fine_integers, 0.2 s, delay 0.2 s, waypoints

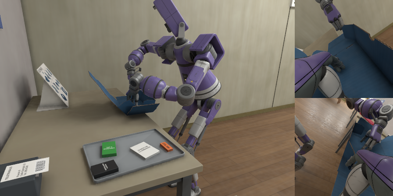R 281 -305 837, -2 -5 -100, 34 94 -5, 72, tips 15 -12 123, 16 106 124, 6 43 74, -10 40 66. L 427 -71 816, 0 -1 -100, 17 98 -1, 84, tips 15 3 124, 24 -97 125, 6 -97 125, -10 -41 66. Base. Camera 1020 979 1230, -53 -80 -29, -83 56 -1
28105,-30457,83653,-5474,-30825,845,7152,1496,-1209,12304,1577,10559,12364,634,4328,7441,-998,4024,6603,42679,-7142,81643,2747,31237,-203,8440,1487,281,12425,2370,-9663,12538,636,-9655,12495,-980,-4064,6613,0,0,0

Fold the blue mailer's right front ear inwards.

32815,-26830,84914,-5365,-30837,843,7096,1498,-1110,12287,1461,10446,12343,637,4330,7363,-996,4023,6568,42682,-7029,80888,2719,31333,-10,8816,1498,284,12503,2377,-9636,12487,540,-10445,12594,-978,-4065,6606,-9,1,2
